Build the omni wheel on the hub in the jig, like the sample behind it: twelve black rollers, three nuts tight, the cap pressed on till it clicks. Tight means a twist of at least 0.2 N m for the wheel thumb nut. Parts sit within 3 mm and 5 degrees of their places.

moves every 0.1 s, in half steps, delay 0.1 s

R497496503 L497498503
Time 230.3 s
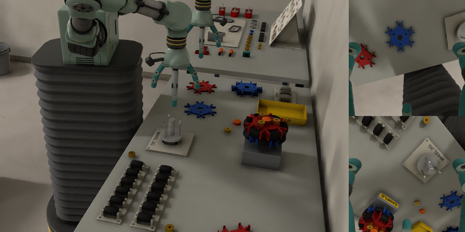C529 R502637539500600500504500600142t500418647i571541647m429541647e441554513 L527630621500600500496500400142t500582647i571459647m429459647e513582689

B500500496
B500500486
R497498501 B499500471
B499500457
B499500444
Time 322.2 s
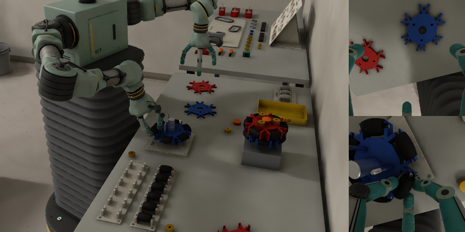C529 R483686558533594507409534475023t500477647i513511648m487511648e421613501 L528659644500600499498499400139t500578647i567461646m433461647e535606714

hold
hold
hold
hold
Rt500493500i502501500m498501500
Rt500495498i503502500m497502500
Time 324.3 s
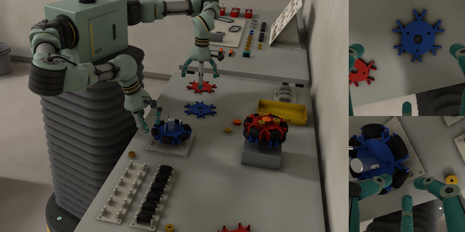C529 R478678553532594507409533475035t500466646i518511647m482511647e415608499 L530674636499600500498500400139t500578647i567461646m433461647e538612707

R436456347498500514500e365466486 L506634448
R434462333497500516500e370474493 L502604468
R432466326497500516500e381480500 L500572485
R431468323496500516500e398484505 L500540496
R431468323496500516500
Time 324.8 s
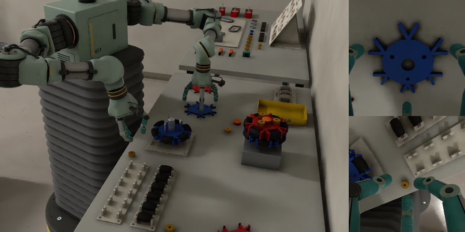C529 R467670523523597505406524475035t500466646i518511647m482511647e390601496 L531695628499600500498500400139t500578647i567461646m433461647e540625697

R433468324495500517500
R433468324495500517500
R433468324495500517500
R433468324495500517500
R433468324495498517500
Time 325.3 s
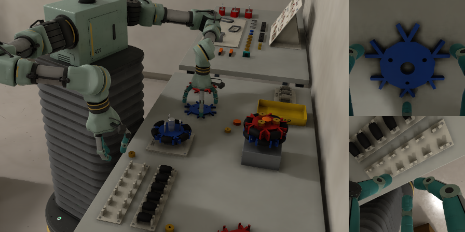C529 R454665490513599503404514475035t500466646i518511647m482511647e377599497 L531697628500600500498500400139t500578647i567461646m433461647e540626697

R433468324495498517500
R438470333495498517500e553472498
R443472348496500516500e564476497
R455476379495500513500
R467480412
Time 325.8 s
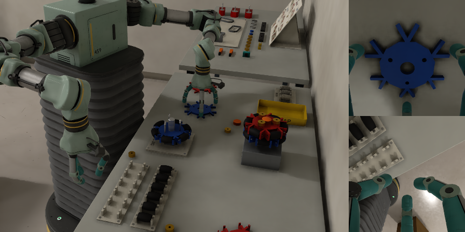C529 R442660458503600502403504474035t500466646i518511647m482511647e381596497 L531697628500600500498500400139t500578647i567461646m433461647e540626697

R480486448
hold
hold
hold
hold
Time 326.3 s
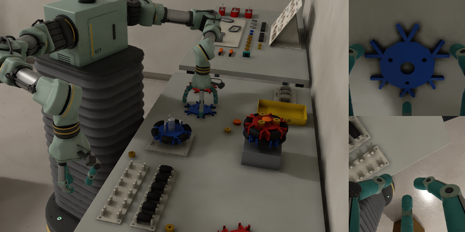C529 R439659449501600501403501474035t500466646i518511647m482511647e387594497 L531697628500600500498500400139t500578647i567461646m433461647e540626697

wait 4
R500496504
hold
hold
L499502502
L499506502
L497510501
L497512501
L499514502
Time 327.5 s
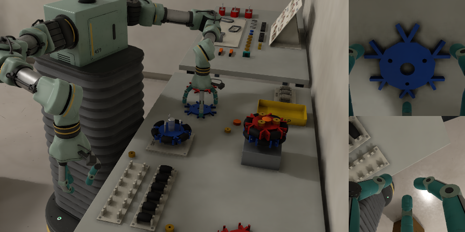C529 R439659449500600500403500474035t500466646i518511647m482511647e387594497 L531698628500600500498500400139t500578647i567461646m433461647e540627697

L499514502
L499512502
hold
hold
hold
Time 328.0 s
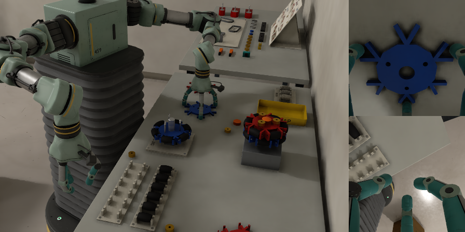C529 R439659449500600500403500474035t500466646i518511647m482511647e387594497 L531700628500600500498500400139t500578647i567461646m433461647e540628697

Lt500492500i492505500m507504500
Lt500488500i489506500m510506500
Lt500489500i489507500m511506500
Lt500492500i489506500m511506500
Lt500494500i494503501m505503500
Lt500495500i494503501m505503501
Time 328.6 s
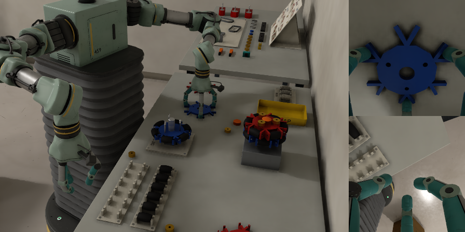C529 R439659449500600500403501474035t500466646i518511647m482511647e387594497 L531700628500600500498500400118t500567647i557467646m442466646e540628697

Lt500497500i497502501m503502501
Lt500501501i492505501m508504501
Lt500498501i487508501m513507501
Lt500495501i484509501m515509501
Lt500494501
Lt500491501i483509501m517509501
R498498504
hold
Lt500491500i483509500
hold
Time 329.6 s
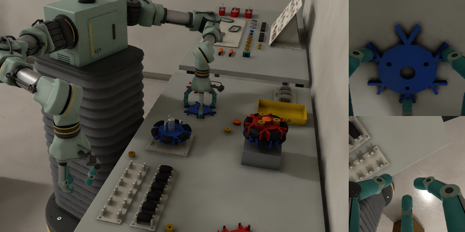C529 R439659449500600500403500474035t500466646i518511647m482511647e387594497 L531700628500600500498500400113t500566647i555469646m444469646e540628697

hold
L501494503
L499484502
L496462494498502499500
L490438483498506499500
L478418460500514500500
L466406436500522500500
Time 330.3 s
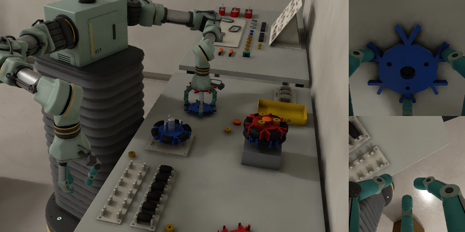C529 R439659449500600500403500474035t500466646i518511647m482511647e387594497 L531696627500600500497500400112t500566646i555470646m445469646e540626696

L452404402500534500500
L439408377500542500500
L430416358500548500500
L423422348500552500500
L421432343500554500500
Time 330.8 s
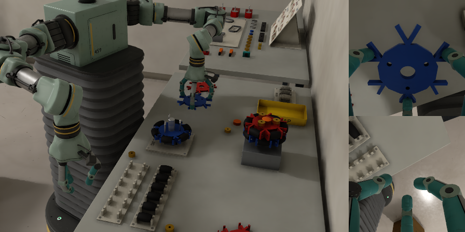C529 R439659449500600500403500474035t500466646i518511647m482511647e387594497 L522680609500600500476500403112t500566646i555470646m445469646e544617676

L418442340500554500500
L419460342500554500500
L423474348500552500500
L431488369497546501500
L444496392497538501500
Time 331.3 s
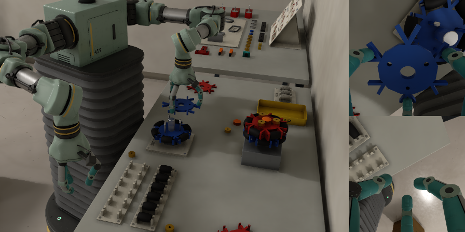C529 R439659449500600500403500474035t500466646i518511647m482511647e386594497 L508670579500600501445501417112t500566646i555470646m445469646e538608643

L459502426497526501500
L476504455498516499500
hold
hold
hold
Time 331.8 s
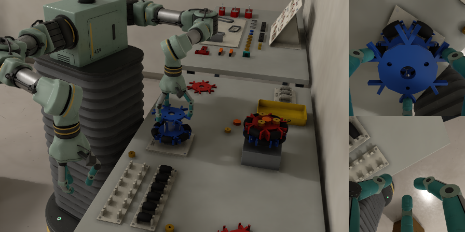C529 R439659449500600500403500474035t500466646i518511647m482511647e386594497 L500670564500600500431500428112t500566646i555470646m445469646e530607628

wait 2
L499500502
L499502502
L499506502
L499510502502500501500
L500512504
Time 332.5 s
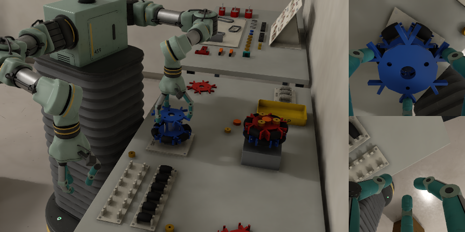C529 R439659449500600500403500474035t500466646i518511647m482511647e386594497 L500671563500600500430500428112t500566646i555470646m445469646e530608627

L500514504
L500514504
L498514504
L498514504e500520496
L498514504
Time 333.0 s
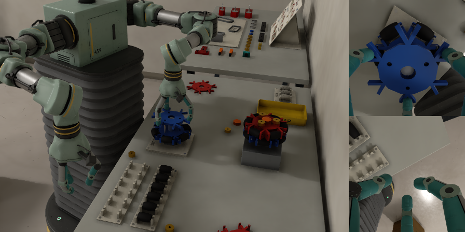C529 R439659449500600500403500474035t500466646i518511647m482511647e386594497 L500674563499600501430500428112t500566646i555470646m445469646e530610627

L498514504
L498514504
L498514504
L498514504
L499514502
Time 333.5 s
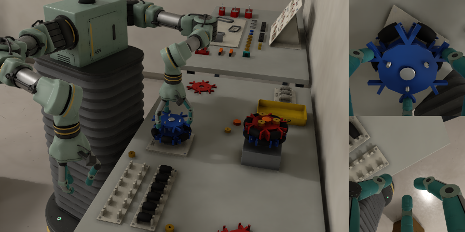C529 R439659449500600500403500474035t500466646i518511647m482511647e386594497 L500677563500600501430500428112t500566646i555470646m445470646e530613627

L499514502
L499514502
L498512504
L498512504
L498514504
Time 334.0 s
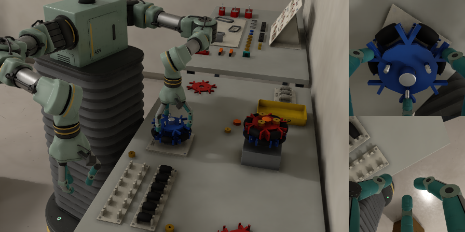C529 R439659449500600500403500474035t500466646i518511647m482511647e386594497 L500680563500600501430500428112t500566646i555470646m445469646e529615627

L498514504
L498514504
L498510504
L498508504
hold
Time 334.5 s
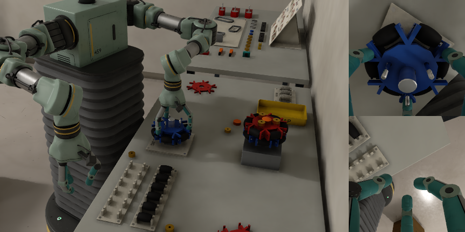C529 R439659449500600500403500474035t500466646i518511647m482511647e386594497 L500683563500600501430500428112t500566646i555470646m445469646e529616627

hold
hold
hold
L499500502t500490501i482509500
L499504502t500495501i489505501m510505501
Lt500503501i500498502m499498502
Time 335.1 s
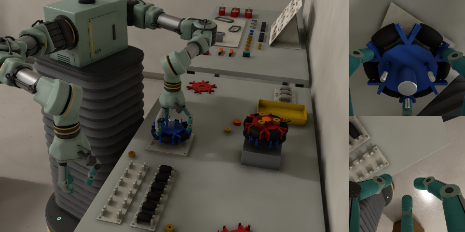C529 R439659449500600500403500474035t500466646i518511647m482511647e386594497 L500684563500600501430500428112t500566647i555470646m445469646e529617627

Lt500508500i508494501m492494500
Lt500509499i509493500m491493499
Lt500507499i509494499m491494498
Lt500502500i504497499m496497499
Li501500500m499500500
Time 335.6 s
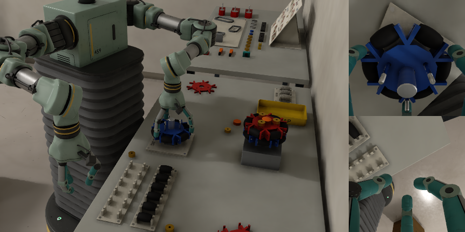C529 R439659449500600500403500474035t500466646i518511647m482511647e386594497 L500685563500600501430500428134t500575646i565462647m435462646e529618627

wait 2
L498486504i499500500
L500474504
L504452510
L509436521
L522424542
